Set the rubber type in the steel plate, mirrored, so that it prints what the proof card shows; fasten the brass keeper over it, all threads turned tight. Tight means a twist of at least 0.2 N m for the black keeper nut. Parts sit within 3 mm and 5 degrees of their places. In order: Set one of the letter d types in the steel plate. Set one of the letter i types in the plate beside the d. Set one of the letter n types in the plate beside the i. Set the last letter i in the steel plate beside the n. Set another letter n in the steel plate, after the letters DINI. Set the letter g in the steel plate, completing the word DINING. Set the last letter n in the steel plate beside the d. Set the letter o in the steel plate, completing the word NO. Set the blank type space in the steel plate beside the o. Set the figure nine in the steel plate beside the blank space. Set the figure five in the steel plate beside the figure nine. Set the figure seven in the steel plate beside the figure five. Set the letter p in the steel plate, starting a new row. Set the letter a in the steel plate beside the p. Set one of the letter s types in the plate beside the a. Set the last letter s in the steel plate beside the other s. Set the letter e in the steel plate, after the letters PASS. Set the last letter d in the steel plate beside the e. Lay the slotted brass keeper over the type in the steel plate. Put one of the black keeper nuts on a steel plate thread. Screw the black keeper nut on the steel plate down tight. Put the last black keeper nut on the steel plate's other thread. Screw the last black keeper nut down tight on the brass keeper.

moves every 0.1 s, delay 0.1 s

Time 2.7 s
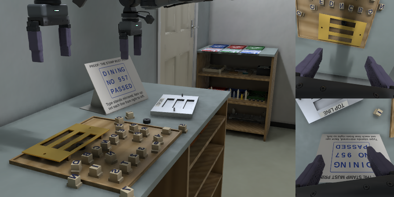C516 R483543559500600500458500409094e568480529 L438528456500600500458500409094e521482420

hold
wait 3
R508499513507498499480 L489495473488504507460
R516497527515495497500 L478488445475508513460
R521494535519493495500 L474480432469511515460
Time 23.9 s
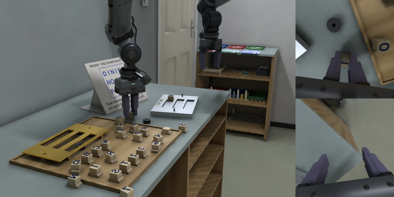C516 R570566620500600500587500549074e624470662 L483588517500600500413499451020e484477455

hold
L500492500500500500490
L500482500500501500500
L501469501500502500500e494484496
L506462506499504500500e492481499
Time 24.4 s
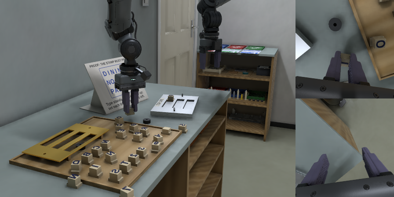C516 R570566620500600500587500549074e624469662 L483583517499600500412499452020e483475454

L519472520499510501500e493491517
L533488534499517502500e495503536
L540497542498522504500e497508549
L540499543499525505500e501509554
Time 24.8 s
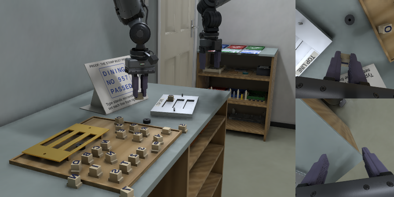C516 R570566620500600500587500549074e624470662 L493573527497600499405497470020e480471461

L539500542499525505500e504509553
R500500499 L539500541499525504500e509510554
L538501540500523504500e512506553
L535504537501518504500e513502550
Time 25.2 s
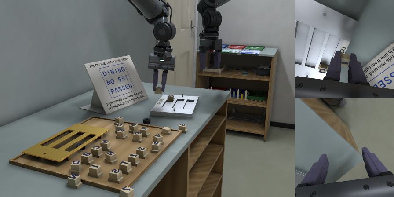C516 R570566620500600500587500549074e624470662 L511573546489599500401489508020e482475484

L524514525501512502500e513505534
L512522513500507501500
L504521504
L501515501501501500500
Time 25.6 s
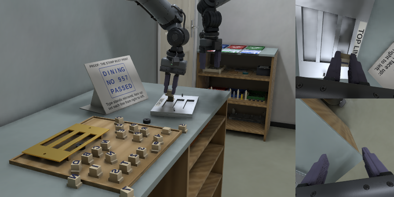C516 R570566620500600500587500549074e624470662 L520580555486599503404486524020e488478500

L500507500
L499502499500500500500
hold
hold
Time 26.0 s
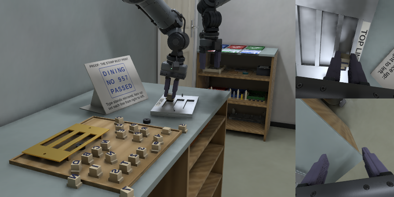C516 R570566620500600500587500549074e624470662 L520582555486599503404486524020e489480500

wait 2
L501502501
L501504502
L502504501
L503502500500500499500
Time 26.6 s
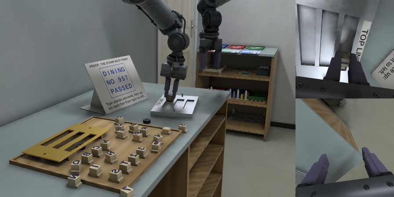C516 R570566620500600500587500549074e624470662 L520583555486599503404486524020e490481500

L501502500498500494500
L501504500497500489500
L500504500498500490500
L500503501499500494500
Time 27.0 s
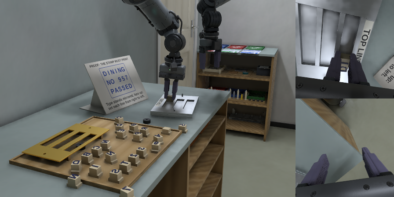C516 R570566620500600500587500549074e624470662 L520584556494600501403494524020e489481499

L500503501
hold
hold
hold
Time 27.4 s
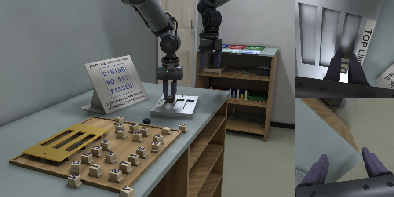C516 R570566620500600500587500549074e624470662 L520585556500600500403500524020e489481499

L500500499500500500510
L500500499500500500509
hold
hold
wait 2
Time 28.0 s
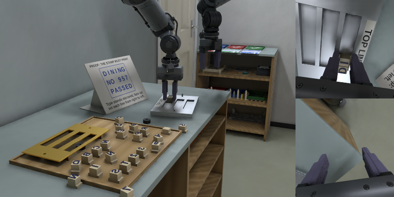C516 R570566620500600500587500549074e624470662 L520585556500600500403500524030e489481498

L500495500
L500486500
L495480491
L487480474
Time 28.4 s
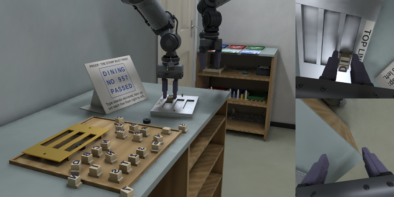C516 R570566620500600500587500549074e624470662 L520583556500600500403500524029e488480498

L479486457e481483458
L475494446e483484448
L473499443e488486441
L473500442500501500500e493486439
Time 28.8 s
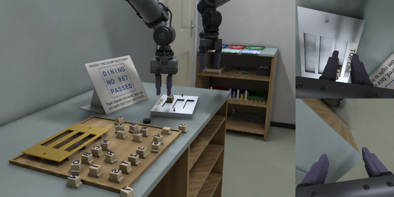C516 R570566620500600500587500549074e624470662 L512576539499600500403499524029e481474481

L473500442e498484439
L473500441
L473500442500501499500
L473501442
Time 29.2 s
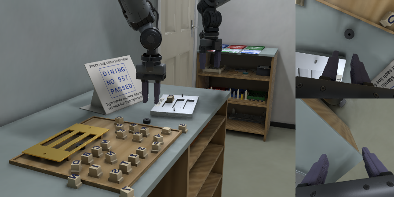C516 R570566620500600500587500549074e624469662 L500576514499600500403499525029e480467454

L473500442e516482449
L473500442e518480453
L472500443500501501500
L472500442
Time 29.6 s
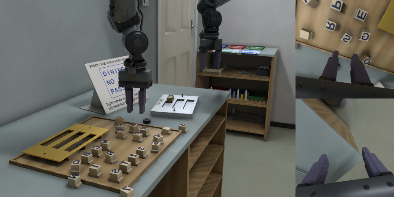C516 R570566620500600500587500549074e624470662 L488576488500600500403500526029e487459430

L474501442
L474500444
L476502450
L480506459500501500500
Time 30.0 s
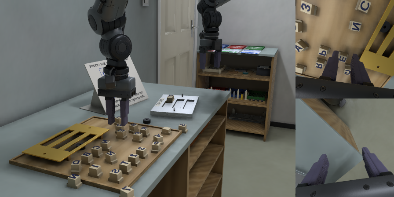C516 R570566620500600500587500549074e624470662 L476577463500600500404500527029e497454414

L487510472
L494513487e496501504
L498511497e494501506
L499505500e497501503
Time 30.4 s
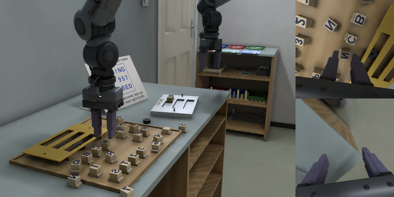C516 R570566619500600500587500549074e624470662 L470581450500600500404500527029e499454412

Le499500501
hold
hold
L499506501
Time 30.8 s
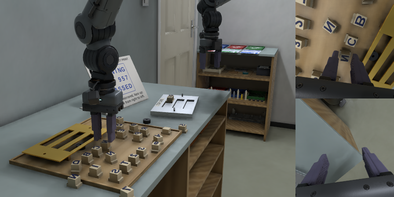C516 R570566619500600500587500549074e624470662 L470582450500600500404500527029e499454413

L499512500499501500500
L500512500
L500508500e501507501
L500504500
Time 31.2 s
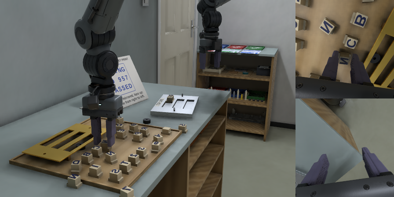C516 R570566620500600500587500549074e624470662 L469586450500600499404500528029e497456415

hold
hold
L500500500500500500484
hold
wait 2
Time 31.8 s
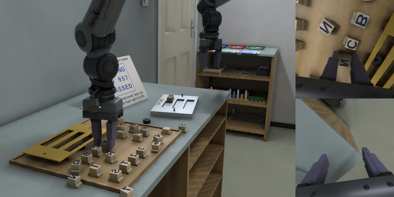C516 R570566620500600500587500549074e624470662 L469587450500600499404500528029e497457415

hold
hold
hold
hold
L500489500500500500490
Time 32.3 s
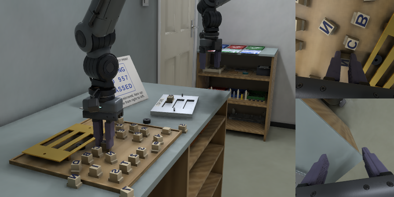C516 R570566620500600500587500549074e624470662 L469587450500600499404500528020e497457415

L501478501
L505469510
L511467523501500501500
L519478540
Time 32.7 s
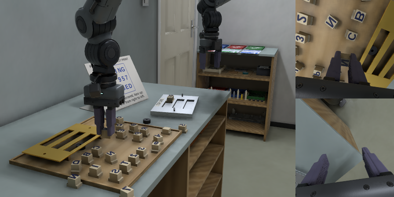C516 R570566619500600500587500549074e624470662 L471576453499600500404499528020e500453411

L526493553500499501500
L528500560500499502500e476511528
L529501560501499502500e474511533
L529500559501499502500e474514539
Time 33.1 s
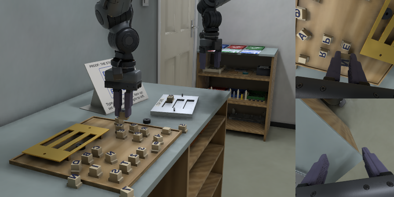C516 R570566620500600500587500549074e624470662 L482573476496600500404497527020e495455417

L529500559501500502500e475517545
L528500560501500502500e476518552
L528500559501499502500e479518558
L529500559501499503500
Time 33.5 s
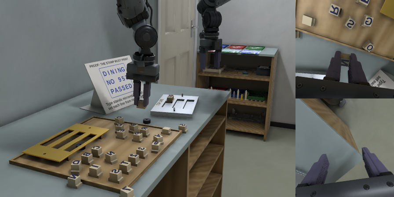C516 R570566620500600500587500549074e624470662 L495573502493600502404493526020e484462437

L529500559501499503500
L528500559501499502500
L528500559500499502500e501517570
L528500558500499502500e507514571
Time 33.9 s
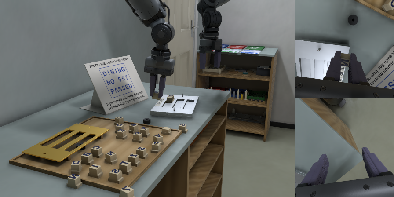C516 R570566620500600500587500549074e624470662 L507573528489599503404489525020e480471465

L527502555501499502500e513513564
L521511541
L513521526500500501500
L505522512
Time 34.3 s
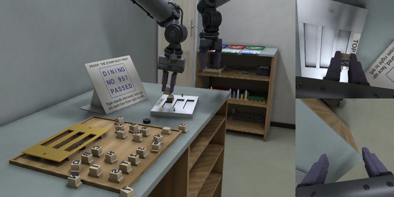C516 R570566620500600500587500549074e624470662 L518576549487599503404487524020e485477491

L501517504
L499509499
L500503499
hold
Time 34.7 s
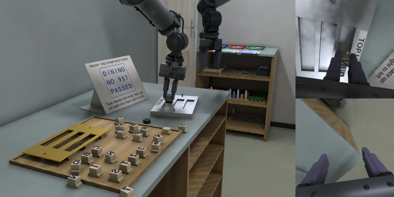C516 R570566620500600500587500549074e624470662 L518582551486599503404486524020e488482495

hold
L500502501
L501504502
L503504501
L503502500500500499500
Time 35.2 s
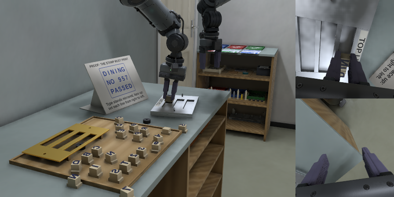C516 R570566620500600500587500549074e624470662 L519583551487599503404486524020e488482495

L501502499499500494500
L501504500497500489500
L500505500498500490500
L500503501499500494500
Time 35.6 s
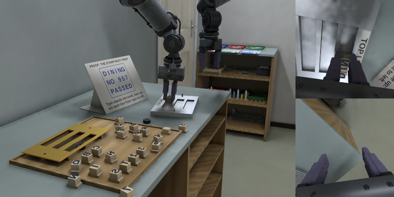C516 R570566620500600500587500549074e624470662 L519584551495600501403495524020e488482494

L500502500
L500502501
hold
hold
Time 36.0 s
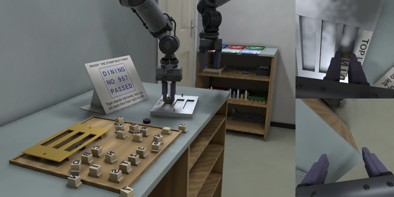C516 R570566620500600500587500549074e624470662 L519586551500600500403500524020e488483493

hold
L500500500500500500510
L500500500500500500509
hold
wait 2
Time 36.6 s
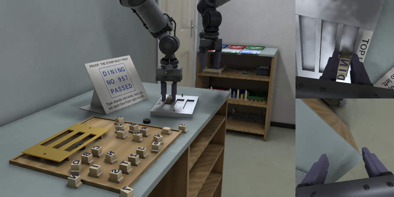C516 R570566620500600500587500549074e624470662 L519586551500600500403500524029e488483493

hold
L500495500
L499485499
L495480490
L489480473500501500500e486484474
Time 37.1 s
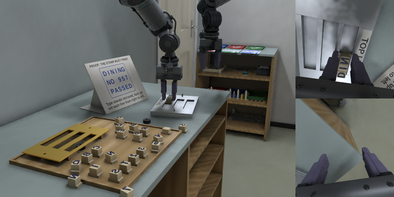C516 R570566620500600500587500549074e624470662 L519583551500600500403500524029e487481493

L484485456e484483458
L480493445500502500500e487485446
L479499440500502500500e492486439
L479501440500502500500e497485437
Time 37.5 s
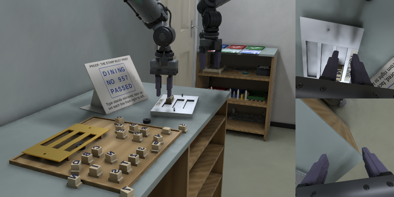C516 R570566620500600500587500549074e624470662 L512576534500600500403500526029e481475476

L478501440500503500500
L478500440500503500500
L478500440499502500500
L479500440499502500500e517480444
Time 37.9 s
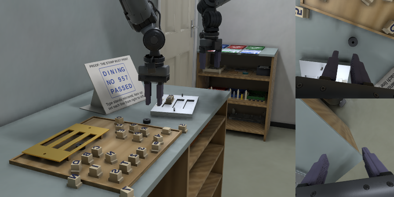C516 R570566620500600500587500549074e624470662 L502576508500600500404500530029e482468447

L478500440500503500500e521478447
L478500440500503500500
L478501440500503500500
L478500441500503500500
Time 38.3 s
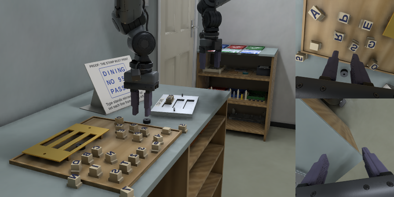C516 R570566620500600500587500549074e624470662 L493576481500600500406500533029e491459424

L478500441500503500500
L477500440500503500500
L478500440500503500500
L478500440
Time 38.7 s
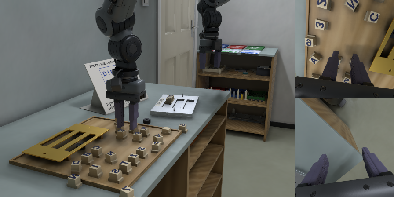C516 R570566620500600500587500549074e624470662 L483577455500600500407500537029e504453408

L478500441500502500500
L479500442500502500500
L481502448500502501500
L484506458
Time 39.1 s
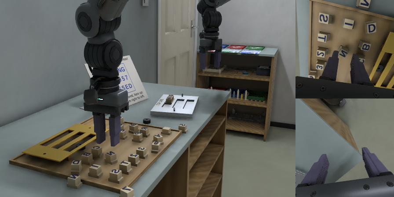C516 R570566620500600500587500549074e624470662 L473577429500600500408500540029e512450401

L489510472499501500500
L495513487e490504507
L499511496
L499505499
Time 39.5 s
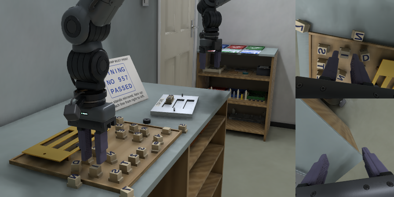C516 R570566620500600500587500549074e624470662 L468581416500600500409500542029e511451402

hold
hold
L500500501
hold
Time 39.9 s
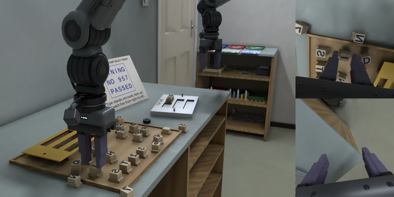C516 R570566620500600500587500549074e624469662 L468582415500600500409500542029e510451403

hold
hold
L500500501
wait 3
L500506499500501500500
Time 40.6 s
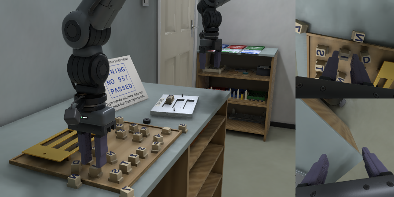C516 R570566620500600500587500549074e624469662 L468582416500600500409500542029e510451403

L500512499500502500500
L500512499
L500508500
L500504500
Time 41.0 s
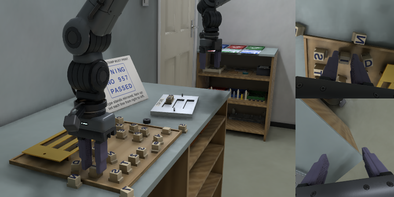C516 R570566620500600500587500549074e624469662 L468586416500600500410500543029e508453405

hold
hold
L500500500500500500484
hold
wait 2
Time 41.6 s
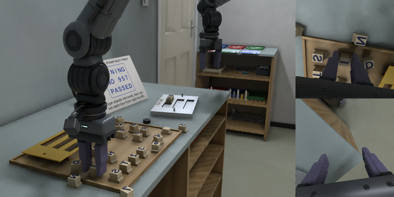C516 R570566620500600500587500549074e624469662 L468587416500600500410500543029e507454405

hold
hold
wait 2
L500490500500500500490
L500479502
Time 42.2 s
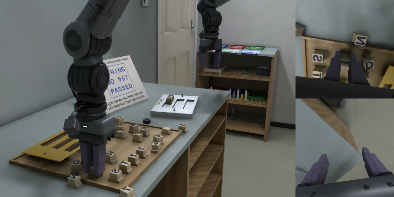C516 R570566620500600500587500549074e624469662 L468587416500600500410500543020e507454405

L504469510
L509466522501500500500
L515478540501499501500
L520493555501498501500
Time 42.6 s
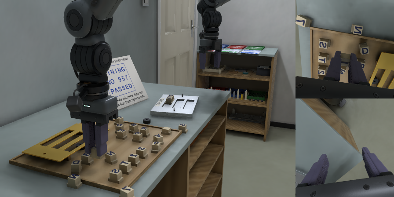C516 R570566619500600500587500549074e624469662 L470575420500600500410499543020e514448399

L523500563501497501500
L523501562501497501500
L523500561501497502500
L523500561501497502500
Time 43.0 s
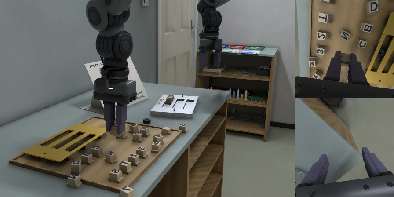C516 R570566620500600500587500549074e624470662 L479573446497600501408497540020e511450402

L523500561501497501500
L523500561501497501500e468515533
L522500561501497502500
L522500561501497502500
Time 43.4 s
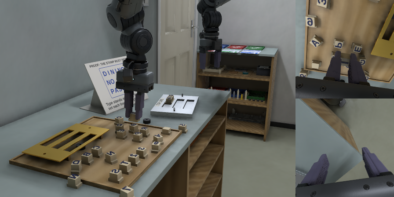C516 R570566620500600500587500549074e624470662 L490573472495600502407494535020e499456413

L523500561501497502500
L523500561501497502500e472523560
L523500561501496502500e475521566
L522500560500496502500
